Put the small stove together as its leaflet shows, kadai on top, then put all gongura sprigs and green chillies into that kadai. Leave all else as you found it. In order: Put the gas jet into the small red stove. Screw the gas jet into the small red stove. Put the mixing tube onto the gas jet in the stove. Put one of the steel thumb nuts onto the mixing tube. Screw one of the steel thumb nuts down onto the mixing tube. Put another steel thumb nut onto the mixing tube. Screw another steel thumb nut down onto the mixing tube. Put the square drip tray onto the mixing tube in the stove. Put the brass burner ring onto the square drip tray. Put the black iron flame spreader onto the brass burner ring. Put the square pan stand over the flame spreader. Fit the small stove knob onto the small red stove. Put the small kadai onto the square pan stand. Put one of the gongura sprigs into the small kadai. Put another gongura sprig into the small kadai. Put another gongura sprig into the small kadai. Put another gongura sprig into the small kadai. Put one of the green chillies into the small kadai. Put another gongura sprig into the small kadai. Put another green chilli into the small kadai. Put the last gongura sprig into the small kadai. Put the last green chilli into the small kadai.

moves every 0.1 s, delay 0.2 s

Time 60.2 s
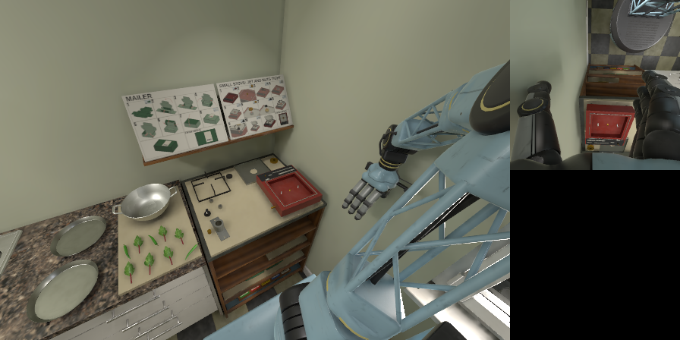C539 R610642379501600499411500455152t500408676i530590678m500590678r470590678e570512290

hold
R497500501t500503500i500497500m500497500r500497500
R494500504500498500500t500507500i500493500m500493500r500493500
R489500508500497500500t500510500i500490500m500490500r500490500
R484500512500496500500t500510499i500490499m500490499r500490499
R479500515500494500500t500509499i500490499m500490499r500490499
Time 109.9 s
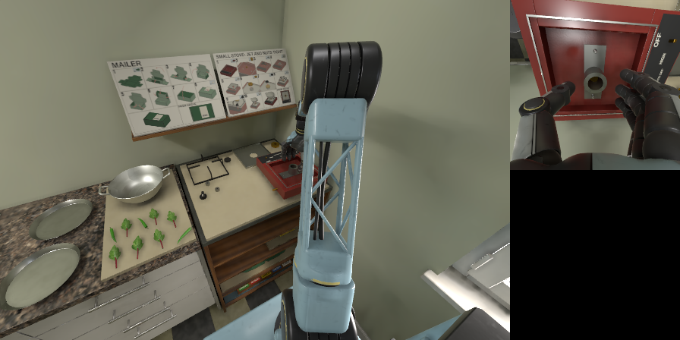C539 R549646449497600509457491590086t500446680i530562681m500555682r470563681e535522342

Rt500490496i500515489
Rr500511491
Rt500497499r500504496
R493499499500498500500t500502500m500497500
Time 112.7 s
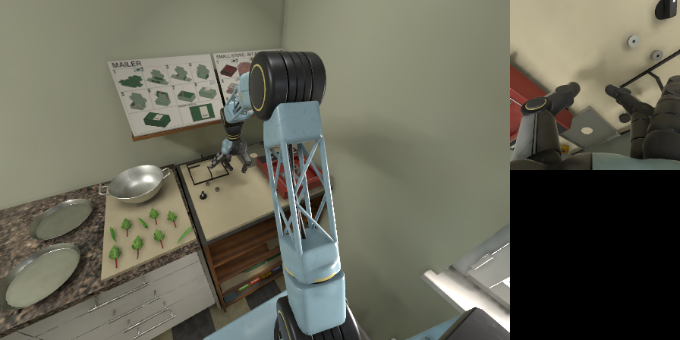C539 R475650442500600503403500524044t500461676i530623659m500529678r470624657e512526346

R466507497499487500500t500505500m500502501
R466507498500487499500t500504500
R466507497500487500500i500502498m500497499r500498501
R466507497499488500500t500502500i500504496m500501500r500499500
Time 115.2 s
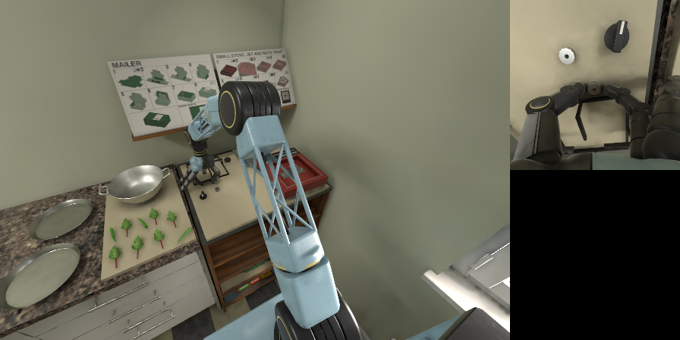C539 R435670438502600500404502473034t500470676i530622660m500527678r470625657e495541360

Rt500501500m500499500
Rt500503499i500502498m500493498r500498501
Rt500506498i500498501m500489497r500494505
Rt500508498i500494504m500487497r500493506
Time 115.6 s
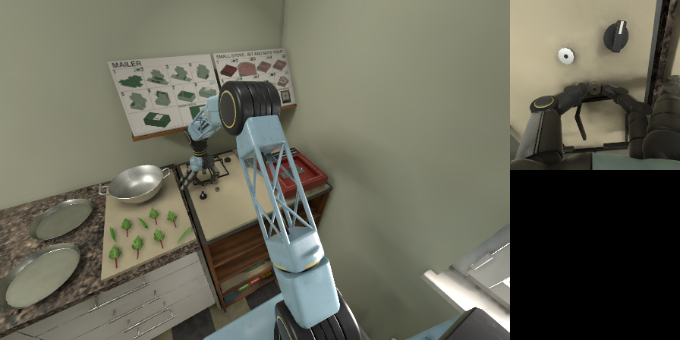C539 R435670438501600500404501473024t500476676i530621661m500524678r470625657e495541360

Ri500494505r500492506
Ri500496503r500492506
Rt500507498i500498501m500492497r500492506
Rr500492505
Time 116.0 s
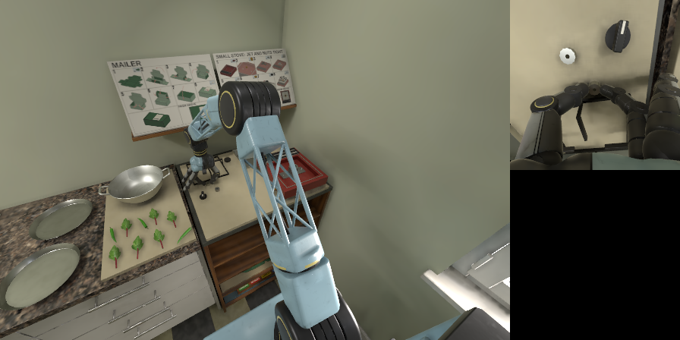C539 R435670438502600500404502474018t500477675i530612667m500519677r470619662e495541360

Rr500492505
Ri500502498r500492505
R503498500501501501500r500492505
R509493500501503501500
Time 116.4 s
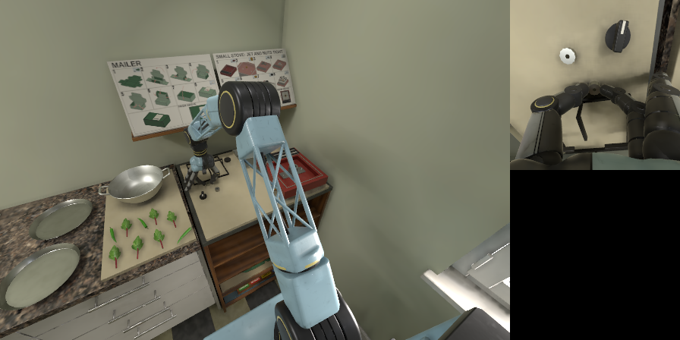C539 R435670438502600500404502474018t500477675i530604673m500518677r470607670e495542360

R518484500500506501500
R526476501500508500500
R535471501501511500500
R543465501501514501500
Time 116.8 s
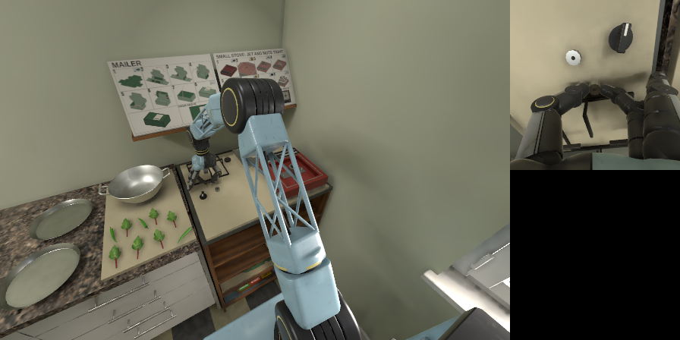C539 R439667438501600501403501478017t500478675i530602674m500519677r470599675e498539357

R551464501501517501500
R555467502501520501500
R558474502501522501500
R561480502501524502500
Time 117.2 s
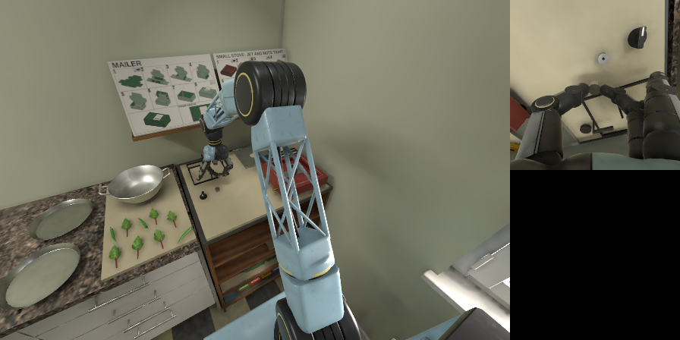C539 R456654438500600503400500497017t500478675i530602674m500519677r470599675e507529349

R563487503501526502500
R564493503501528502500
R564498503500529502500
R565499503501529503500
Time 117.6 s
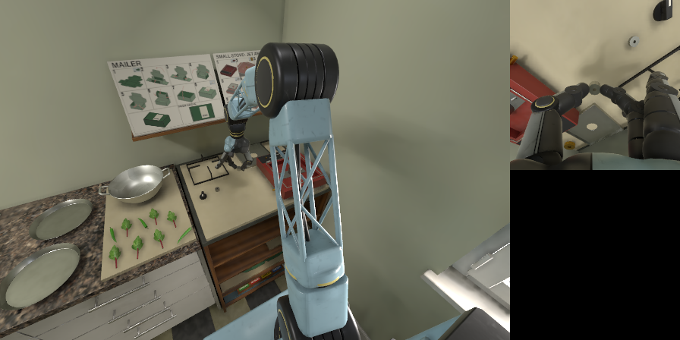C539 R481645439498600505405497532017t500478675i530602674m500519677r470599675e516522340

R563501504501528503500
R560503502501526502500
R551506503500522502500
R541508502500517502500
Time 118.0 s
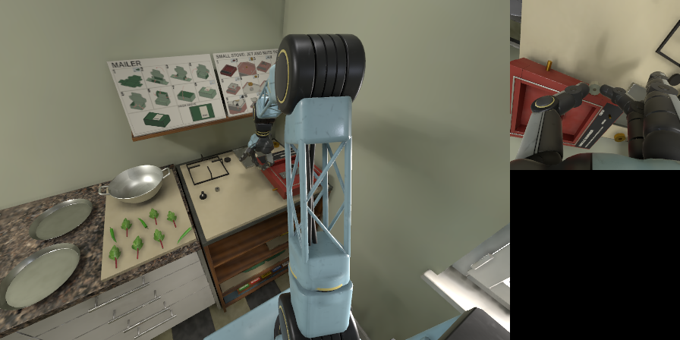C539 R505645441497600507423493564017t500478675i530602674m500519677r470599675e524519336

R533510501500513501500
R527512501501511501500
R523512501501509501500
R520513501500507500500
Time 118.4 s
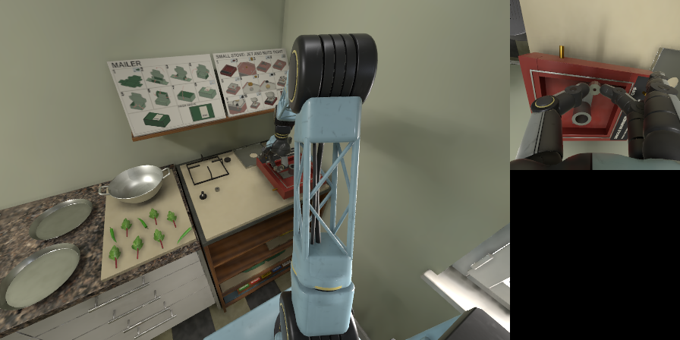C539 R525647442495600508446490584017t500478675i530602674m500519677r470599675e528519337

R514510500500504500500
R506506500500502500500
hold
hold
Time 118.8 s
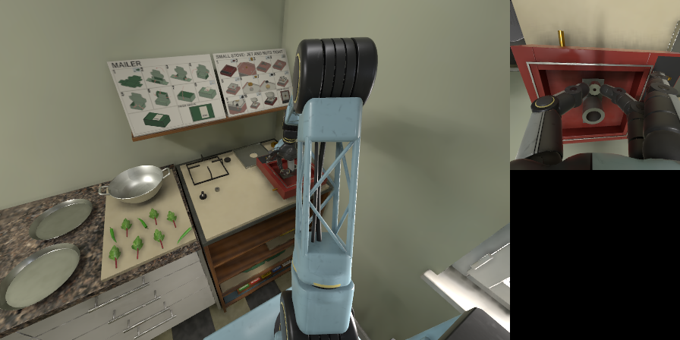C539 R534653442496599509457490590017t500478675i530602674m500519677r470599675e531521339

hold
hold
R501500500
R502502500
R502503500500499500500
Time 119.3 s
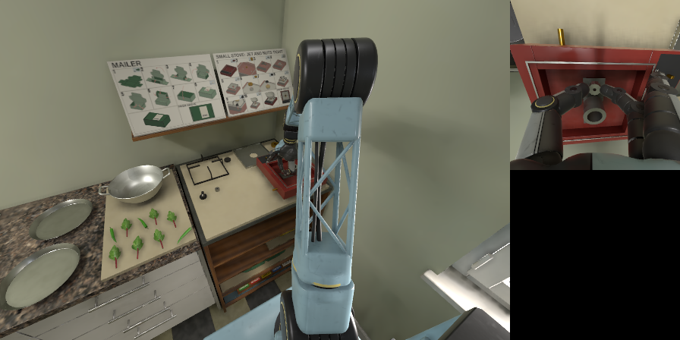C539 R535653442496599510458490590017t500478675i530602674m500519677r470599675e531521340

R501503500
R500502500
R500503500
R500503500
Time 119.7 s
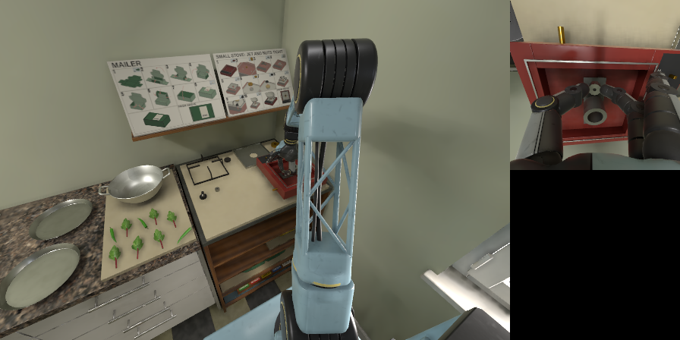C539 R536654442496599509457490590017t500478675i530602674m500519677r470599675e531521340

R500503500
R500503500
hold
hold
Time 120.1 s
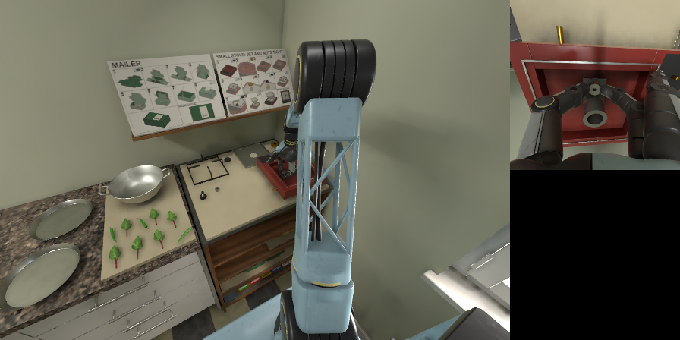C539 R536656442496599509457490590017t500478675i530602674m500519677r470599675e531521341

hold
Rt500504499i500505497m500493498
Rt500501499i500502499m500497499
Rt500499500i500501500m500501500
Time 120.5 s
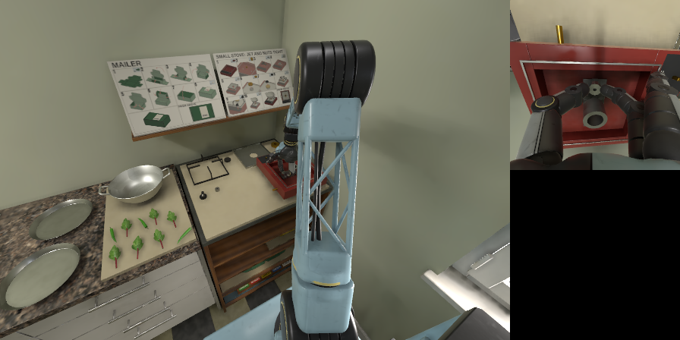C539 R536656443496599509457490590018t500478675i530602674m500519677r470599675e531522341

Ri500499500
Rt500499500
Rt500499500i500497502m500501500
Rt500496500i500501500m500503500r500505497
